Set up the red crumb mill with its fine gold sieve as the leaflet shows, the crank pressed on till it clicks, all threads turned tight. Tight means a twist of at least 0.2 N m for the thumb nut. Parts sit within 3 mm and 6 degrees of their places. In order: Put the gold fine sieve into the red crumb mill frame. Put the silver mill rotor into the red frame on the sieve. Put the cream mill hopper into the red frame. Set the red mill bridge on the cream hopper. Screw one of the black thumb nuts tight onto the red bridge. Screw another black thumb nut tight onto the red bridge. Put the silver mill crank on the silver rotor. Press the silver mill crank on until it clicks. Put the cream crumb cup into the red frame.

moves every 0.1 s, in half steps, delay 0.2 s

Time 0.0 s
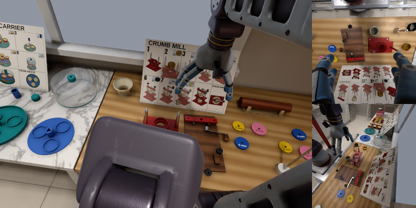C550 R541598349500600499401500512126t518426647i518574647m482574647r482426647e546517257

hold
B500503502
B500510506
B500522512
B500533518
B501544524
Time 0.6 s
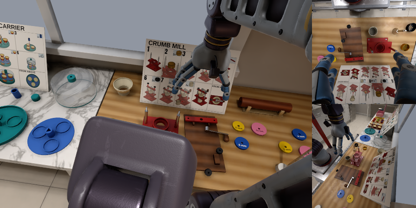C550 R535598349500600499401500511126t518426647i518574647m482574647r482426647e542517257

B502553529
B503560534
B504566537
B506569539
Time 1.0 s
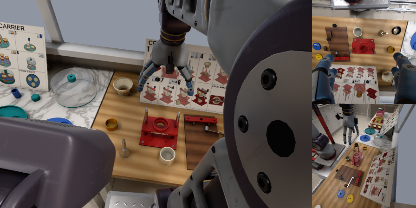C550 R503598352500600499400500503126t518426647i518574647m482574647r482426647e517517260

B509572540
B511571540
B512570539
B513565537
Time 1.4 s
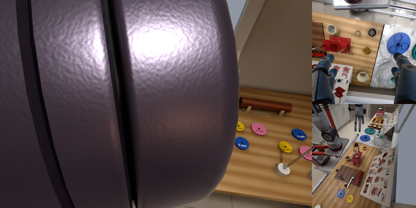C550 R457598353500600499400500492126t518426647i518574647m482574647r482426647e481517264

B515560535
B514552531
B512544526
B511534520
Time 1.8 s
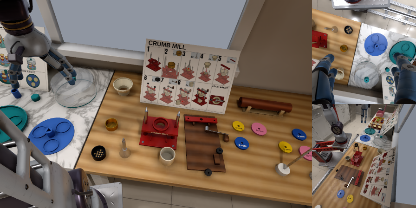C550 R416598353500600499402500482126t518426647i518574647m482574647r482426647e449517266

B509524514
B504513508
hold
hold
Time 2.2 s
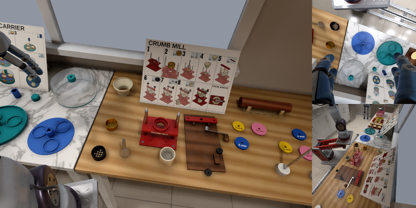C550 R399598352500600499403500478126t518426647i518574647m482574647r482426647e435517267

hold
hold
hold
R510510503500504500500t500503500i500497500m500497500r500503500
R523522506500510500500t500507500i500493500m500493500r500507500
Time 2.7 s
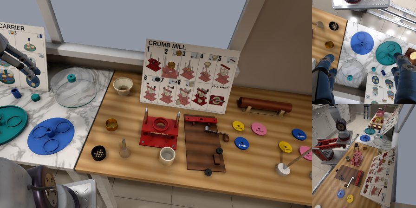C550 R399598352500600499403500478126t518426647i518574647m482574647r482426647e436517267

R539540510500518500500t500510500i500490500m500490500r500510500
R553554512500524500500t500510500i500490500m500490500r500510500
R567568517500528500500t500509500i500490500m500490500r500510500
R575574518500532498500t500507500i500490500m500490500r500510500
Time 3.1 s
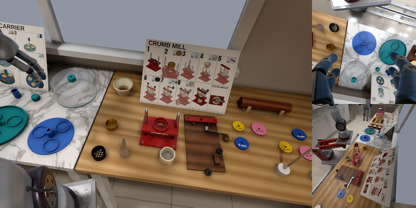C550 R406605354500600499401500489111t518437647i518563647m482563647r482437647e434516268

R576576520500534498500t500505500i500489500m500489500r500511500
R579578518502534498500t500505500i500489500m500489500r500511500
R578578520502534498500t500506500i500489500m500489500r500511500
R579578518502534498500t500507500i500490500m500490500r500510500
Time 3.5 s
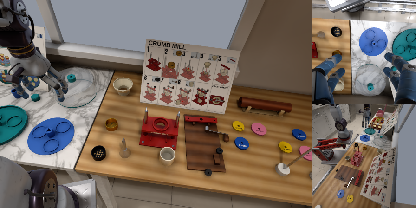C550 R421620358500600499401500512090t518445647i518551647m482551647r482449647e431516274

R578578520500534498500t500508500i500496500m500496500r500504500
R578578520500532498500t500509500i500497500m500497500r500503500
R578580520500532498500t500500499i500495499m500495499r500505499
R579580518502534498500t500512499i500474495m500474495r500526495
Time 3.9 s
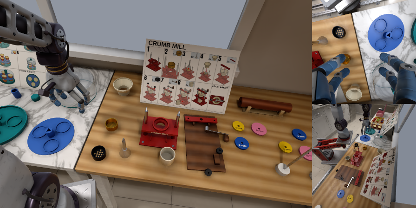C550 R437636362500600499406500534072t518454647i518543647m482543647r482457647e431516287

R578578520502534498500t500499500i500499500m500499500r500501500
R576576520502534498500t500502500i500506501m500506501r500494501
R568568519500530498500t500503500i500509502m500509502r500491502
R559558516500526498500t500502500i500506500m500506500r500494500
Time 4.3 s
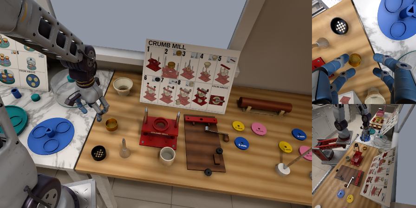C550 R452652365500600499417500555061t518458647i518535646m482535646r482465646e437519304

R543542513500518498500
R527528507502512498500t500498500
R514514503
R506506503500502500500
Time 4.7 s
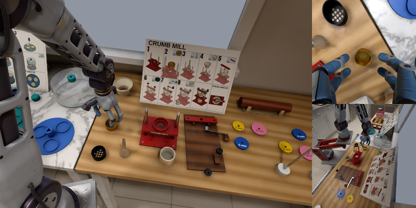C550 R461661368500600499425500566065t518460647i518540647m482540647r482460647e443523314

hold
hold
hold
R498510498t500504500i500496500m500496500r500504500
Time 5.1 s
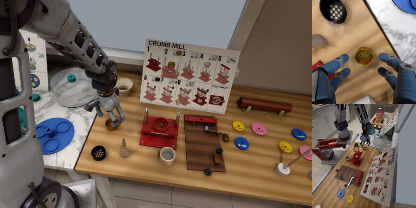C550 R462662368500600499426500567066t518459647i518541646m482541646r482459646e444523315

R498524498t500505500i500495500m500495500r500505500
R498536498t500505500i500495500m500495500r500505500
R498538500t500501500i500498500m500498500r500502500
R498534500t500511498i500484497m500484497r500516497
R500526500t500501500i500499500m500499500r500501500
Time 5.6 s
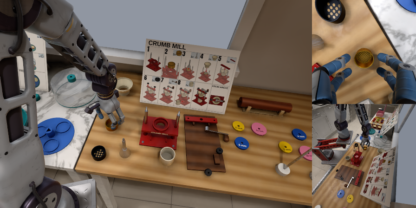C550 R462667368500600499426501567056t518464647i518536647m482536647r482464647e445526320

R500514500t500507499i500490499m500490499r500510499
Rt500496501i500506501m500506501r500494501
Ri500504501m500504501r500496501
R500500500m500506501r500494501
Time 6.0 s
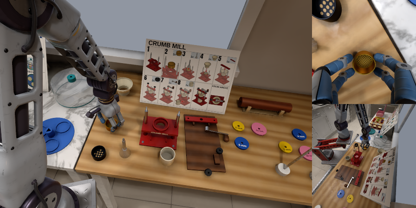C550 R462672368500600499426500567043t518470646i518529646m482529646r482471646e446527323

Rt500499500m500502500r500498500
hold
hold
R502500500
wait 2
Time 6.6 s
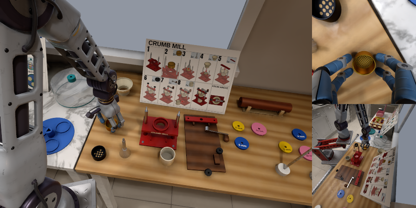C550 R462672368500600499426500567051t518466647i518534647m482534646r482466646e446527323

hold
Rt500503500i500496500m500497500r500503500
Rt500505500i500495500m500495500r500505500
Ri500495500
Rt500505500i500495500m500495500r500505500
Rt500505500i500494500m500495500r500505500
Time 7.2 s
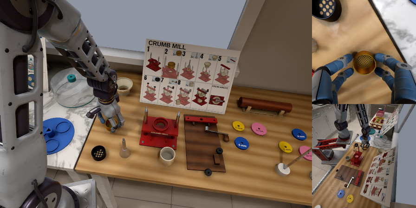C550 R462672368500600499426500567045t518470647i518530647m482531646r482469646e446527323

Rt500505500i500498500r500505500
Rt500503499i500495498m500496499r500504499
Rt500508498i500487496m500488497r500511497
Rt500513496i500479493m500481494r500518494
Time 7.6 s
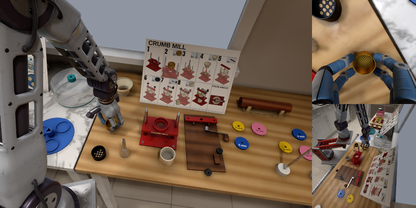C550 R462672368500600499426500567039t518473647i518528647m482528647r482472647e446527323

Rt500514496i500479494m500480494r500520494
Rr500519494
Ri500481494
hold
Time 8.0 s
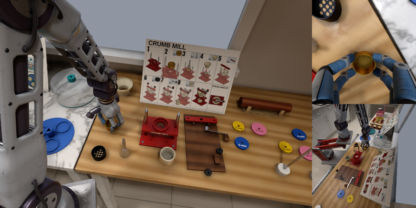C550 R462672368500600499426500567036t519474647i518526646m482526646r482473646e446527323

hold
R500486500
R500468500500502500500
R500442500502508500500
R500424500500516500500
R500406498500522500500
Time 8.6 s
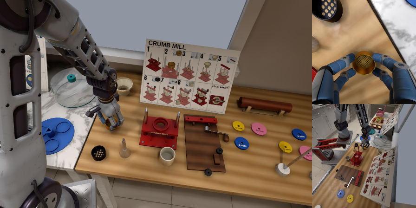C550 R462668368500600500427500568036t519474647i518526646m482526646r482474646e445525318

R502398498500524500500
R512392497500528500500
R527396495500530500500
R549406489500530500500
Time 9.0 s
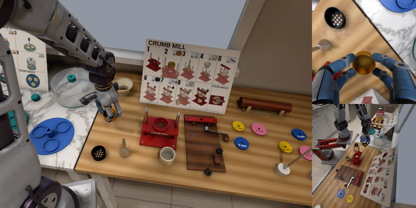C550 R462649368500600500438500578036t519474647i518526646m482526646r482474646e439519302

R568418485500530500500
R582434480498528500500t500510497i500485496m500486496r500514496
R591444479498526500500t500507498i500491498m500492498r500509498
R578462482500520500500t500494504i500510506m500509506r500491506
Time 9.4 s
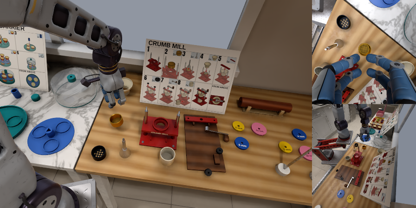C550 R473630365500600501456500590006t519486643i518509641m482509641r482490641e438517293

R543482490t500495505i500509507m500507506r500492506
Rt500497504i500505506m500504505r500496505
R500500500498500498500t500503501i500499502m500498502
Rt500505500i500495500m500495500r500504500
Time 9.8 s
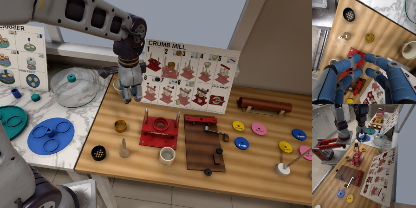C550 R485624362500600501466499594012t519484646i518513646m482513646r482486646e440517292

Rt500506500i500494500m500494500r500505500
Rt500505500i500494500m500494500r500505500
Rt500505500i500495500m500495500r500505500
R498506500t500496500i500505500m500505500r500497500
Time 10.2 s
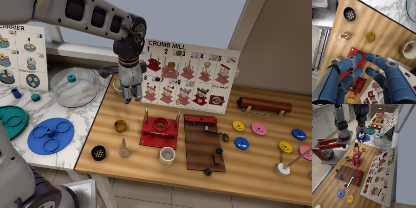C550 R485624362501600500466500594001t519490647i518508647m482508647r482490647e440517292

R494516501500502500500t500492499i500510499m500509499r500492499
R487534505500506500500t500489499i500513499m500512499r500489499
R481552506500508500500t500489500i500513500m500513500r500488500
R475570507500510500500t500489500i500512500m500513500r500488500
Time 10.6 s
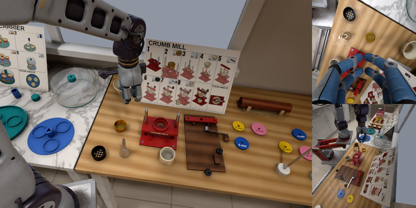C550 R485626363501600500467500594009t519486646i518512647m482512646r482488646e440517293

R471584509500514500500t500489500i500512500m500512500r500488500
R467592511500516502500t500489500i500512500m500512500r500488500
R467594511502516502500t500489500i500512500m500512500r500488500
R469588509502514500500t500489500i500512500m500512500r500488500
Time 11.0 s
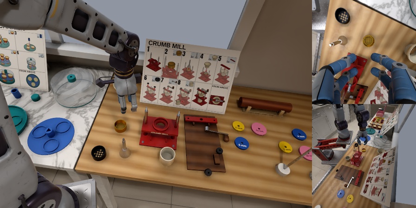C550 R479641364501600499475501597038t519473646i518527647m482527646r482474646e444519302

R471576507500512500500t500492500i500509500m500509500r500491500
R477560508500508500500t500495500
R483542504502506500500
R492524503502504500500
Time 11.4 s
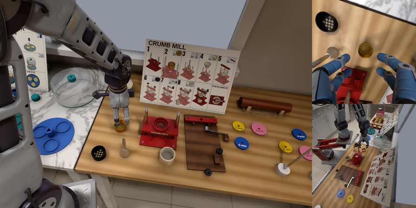C550 R474656366500600499483501599061t519461646i518538647m482538647r482462646e446522310

hold
hold
R500500500
hold
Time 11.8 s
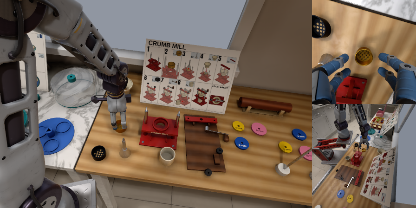C550 R472662367500600500486500599065t519459646i518540647m482541647r482460646e448524315

hold
hold
R498500500
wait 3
R500512500t500503500i500497500m500497500r500503500
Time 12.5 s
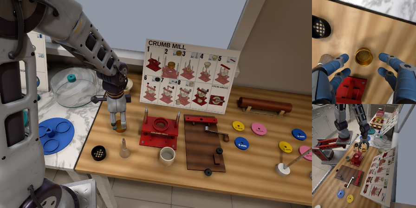C550 R471662367500600500486500599065t519459646i518540647m482541647r482460646e447524315

R500524500t500505500i500495500m500495500r500505500
R500536500t500505500
R500538500t500501500i500499500m500499500r500501500
R500536500t500505499i500493499m500493499r500507499
R500528500t500501500i500498500m500499500r500501500
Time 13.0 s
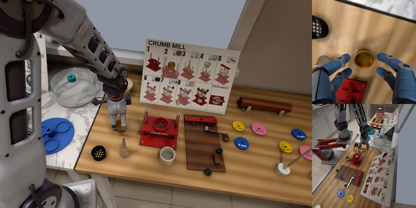C550 R471667366500600500486500599057t519464646i518536647m482536647r482464646e450526320

R500516498t500503500i500495500m500495500r500504500
Rt500500501i500501501m500501501r500499501
R500500500i500501500
Rm500501500
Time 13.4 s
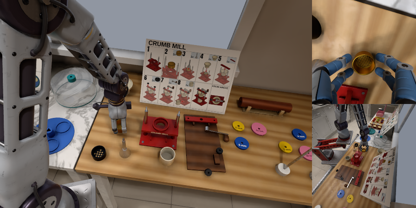C550 R471672366500600500486500599050t519466646i518533647m482533646r482467646e451528322

hold
Rt500504500i500496500m500496500r500504500
Rt500505500i500495500m500495500r500505500
Rt500506500i500495500m500495500r500505500
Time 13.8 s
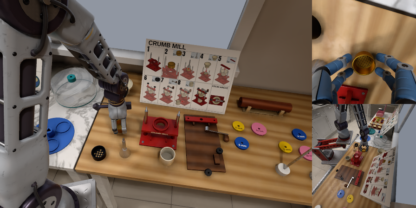C550 R471672366500600500486500599051t519467647i518534647m482533647r482467647e451528323

Rt500506500i500495500m500495500r500505500
Rt500506500i500495500m500495500r500505500
Rt500503500i500495500m500499500r500501500
Rt500502499i500498499m500498499r500502499
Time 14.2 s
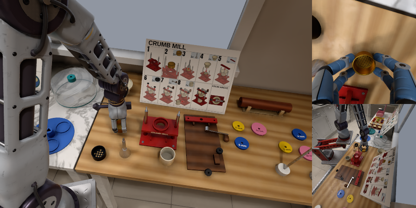C550 R471672366500600500486500599038t519474647i518528647m482529647r482472647e451528323

Rt500507497i500491497m500490497r500510497
Rt500513496i500484495m500482495r500518495
Rt500515495i500479493m500478493r500522493
Ri500480494
Rr500520494
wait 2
R500484500
R500464500500502500500
R500436500500504500500
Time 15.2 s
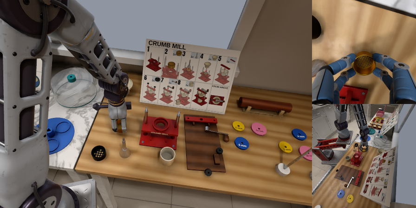C550 R471672366500600500486500599034t519476646i518526646m482527646r482474646e451528323

R504418502498506500500
R517402508500508500500
R534402518500510500500
R557412532500508500500
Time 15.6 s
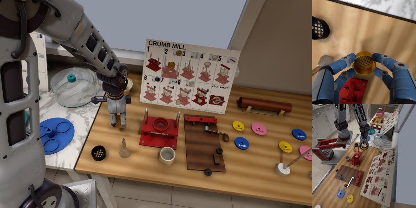C550 R472658367500600500489500599034t519476646i518526646m482527646r482474646e446522311

R576426542498508500500
R588438539498508500500
R594440528500510500500
R593442500500510500500
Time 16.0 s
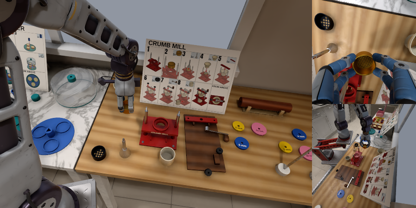C550 R484641373500600500496500600034t519476646i518526646m482527646r482474646e448522308

R589440471500510498500
R578446442500510498500
R568460425500510498500
R556504421500512500500
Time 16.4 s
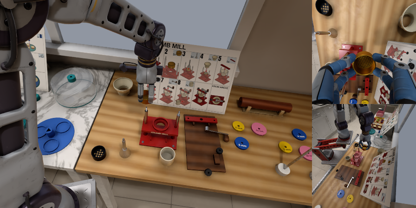C550 R503629372500600500502500600034t519476646i518526646m482527646r482474646e452521305

R545548434498512500500
R528578461498510500500
R512580483500508498500
R502566496
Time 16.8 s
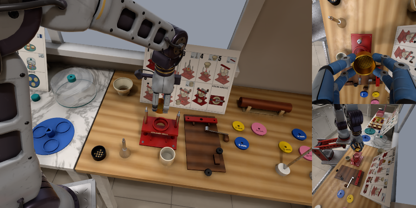C550 R513632358500600500510500599034t519476646i518526646m482527646r482474646e456522302

R500544498
R500522500
hold
hold
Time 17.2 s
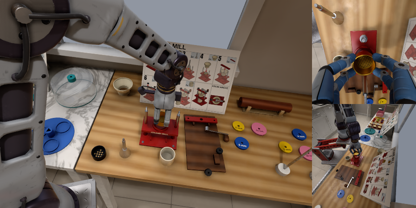C550 R514644357500600500513500599034t519476646i518526646m482527646r482474646e460524305

hold
R500500500
R500506500
R498510502
R498510502498500502500
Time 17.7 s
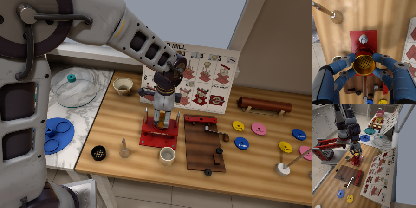C550 R514645357501600500513500599034t519476646i518526646m482527646r482474646e460524306

R498510500
R500510500
R498510500
R500510500
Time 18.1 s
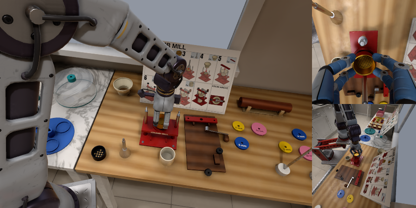C550 R514647357500600499513501599034t519476646i518526646m482527646r482474646e461524307

R500510500
R500510500
R500510500
R500510500
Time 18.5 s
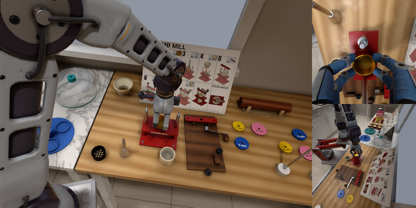C550 R514649357500600499513501599034t519476646i518526646m482527646r482474646e462525308

R500508500
R500500500
hold
hold
hold
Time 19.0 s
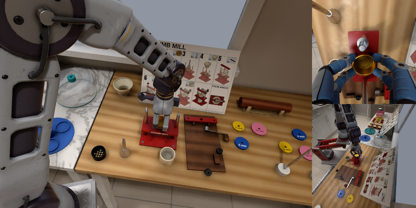C550 R514650357500600499513501599034t519476646i518526646m482527646r482474646e462525308

Rt499513496i501480494m501480494r501520494
Ri501480494m501480494r501520494
Ri501481494m501481494r501519494
Rt500506499i501491498m501490498r501509498
Rt501500500i500500501m500499500r500500501
Ri500501500m500501500r500499500
Rt500500499
Rt499499499i500501499m500501499r500500499
Ri500501500m500501500r500499500
Rt499494500i500505500m500505500r500495500
Rt500492500i500507500m500507500r500493500
Ri500505500m500506500r500495500
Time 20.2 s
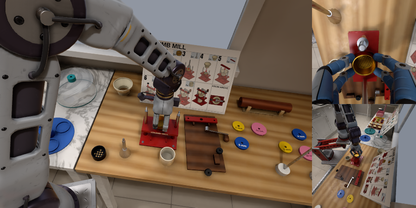C550 R514650357500600499513501599040t519473646i518528646m482530646r482471646e462525308

Rt500497500m500502500r500498500
R500490500
R500478500
R498460496
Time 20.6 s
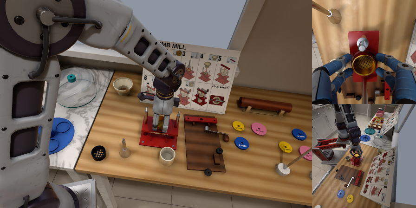C550 R514650357500600499513501599052t519466646i518534646m482535646r482466646e462525308

R495446489
R486450464
R473470433
R457488413
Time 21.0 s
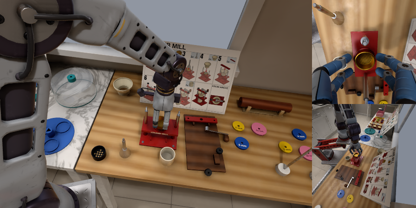C550 R513642355500600499513501599052t519466646i518534646m482535646r482466646e457522302

R440496415500500500500
R420500437
R405502464
R407510486
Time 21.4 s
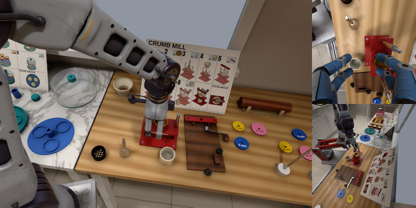C550 R503639339500600500513500599052t519466646i518534646m482535646r482466646e445517290

R420520496
R446528498
R470528499
R490522501
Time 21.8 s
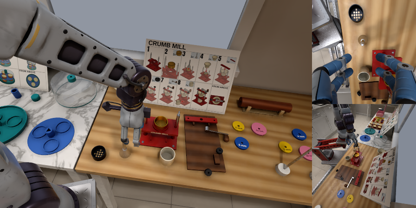C550 R486642336501600499513501599052t519466646i518534646m482535646r482466646e437516285

hold
hold
hold
R502512500t500501500i500498500m500499500r500502500
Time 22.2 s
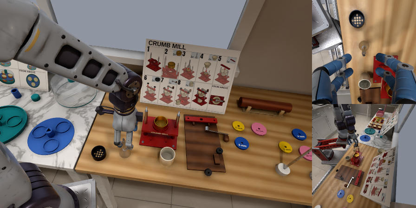C550 R484645336500600499513501599052t519466646i518534646m482535646r482466646e438516286

R502524500t500505500i500495500m500495500r500505500
R502536498t500508500i500491500m500492500r500509500
R500538498t500510500i500489500m500489500r500511500
R500536500t500511500i500489500m500489500r500511500
